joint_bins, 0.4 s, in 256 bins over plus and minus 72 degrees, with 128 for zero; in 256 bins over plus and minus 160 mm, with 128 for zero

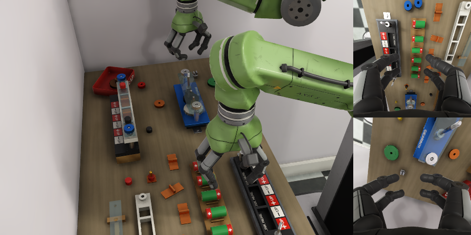R joints 26 -7 22 92 129 137 79, 405 -356 104, 0 1 -100, 92 39 0, 39, tips 18 -32 133, 18 23 131, -18 24 131, -18 -24 131. L joints -5 -22 50 82 125 142 -50, 426 165 150, 0 0 -100, 100 0 0, 55, tips 18 36 146, 18 -36 146, -18 -36 147, -18 36 146. Torso joints 834. Base. Camera 587 585 683, -11 -74 -66, -98 17 -3

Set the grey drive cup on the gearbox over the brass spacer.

136 130 119 128 138 114 149 57 128 133 128 128 127 128 128 128 128 128 129 128 128 128 128 128 128 128 128 113 128 128 128 128 128 128 128 128 128 128 128 128 128 128 128 128
